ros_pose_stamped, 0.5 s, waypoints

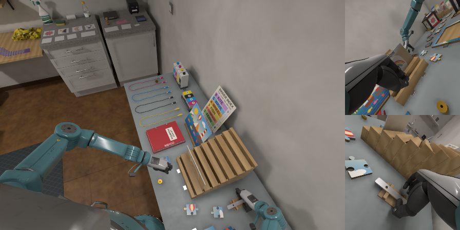R 451 -443 28, 0 2 -100, 71 70 1, 21, tips 17 21 106, 17 71 108, 6 44 75. L 402 -34 122, 11 -36 -93, -27 89 -37, 0, tips 14 -39 124, 21 -48 125, 4 -49 125. Base. Camera 144 -174 1020, 54 24 -80, 42 -91 1
right_pose: {position: {x: 0.4507, y: -0.4431, z: 0.0277}, orientation: {x: -0.388, y: -0.922, z: -0.007, w: 0.003}}
right_gripper: {position: 0.0209}
right_thumb: {thumb_x: 0.0167, thumb_y: 0.0215, thumb_z: 0.1062}
right_index: {index_x: 0.0171, index_y: 0.0712, index_z: 0.1076}
right_middle: {middle_x: 0.0060, middle_y: 0.0436, middle_z: 0.0747}
left_pose: {position: {x: 0.4019, y: -0.0339, z: 0.1218}, orientation: {x: -0.145, y: 0.971, z: -0.188, w: 0.027}}
left_gripper: {position: 0.0000}
left_thumb: {thumb_x: 0.0136, thumb_y: -0.0390, thumb_z: 0.1236}
left_index: {index_x: 0.0214, index_y: -0.0480, index_z: 0.1248}
left_middle: {middle_x: 0.0041, middle_y: -0.0490, middle_z: 0.1251}
base: {forward: 0.0000, left: 0.0000, turn_left: 0.000}

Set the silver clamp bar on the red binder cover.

right_pose: {position: {x: 0.4514, y: -0.4429, z: 0.0097}, orientation: {x: -0.388, y: -0.922, z: -0.001, w: -0.001}}
right_gripper: {position: 0.0114}
right_thumb: {thumb_x: 0.0171, thumb_y: 0.0271, thumb_z: 0.1063}
right_index: {index_x: 0.0173, index_y: 0.0618, index_z: 0.1077}
right_middle: {middle_x: 0.0061, middle_y: 0.0436, middle_z: 0.0749}
left_pose: {position: {x: 0.4019, y: -0.0336, z: 0.1217}, orientation: {x: -0.147, y: 0.970, z: -0.193, w: 0.028}}
left_thumb: {thumb_x: 0.0144, thumb_y: -0.0409, thumb_z: 0.1222}
left_index: {index_x: 0.0214, index_y: -0.0506, index_z: 0.1247}
left_middle: {middle_x: 0.0041, middle_y: -0.0490, middle_z: 0.1255}
base: {forward: 0.0002, left: 0.0003, turn_left: 0.000}
